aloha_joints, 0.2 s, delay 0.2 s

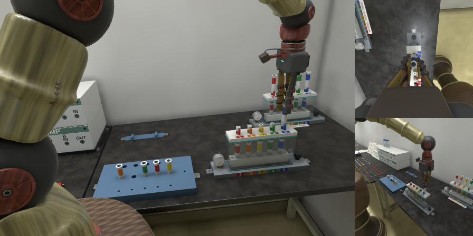R joints 71 35 20 63 1 61 36, 275 -688 1028, 1 -1 -100, -96 29 -2, 14. Torso joints 257. Base. Camera -278 -142 1352, 86 -28 -43, -35 -93 -9
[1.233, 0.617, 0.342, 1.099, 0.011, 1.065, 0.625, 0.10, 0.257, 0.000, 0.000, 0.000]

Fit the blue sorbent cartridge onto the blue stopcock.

[1.235, 0.605, 0.349, 1.112, 0.017, 1.051, 0.621, 0.26, 0.257, 0.000, 0.000, 0.000]
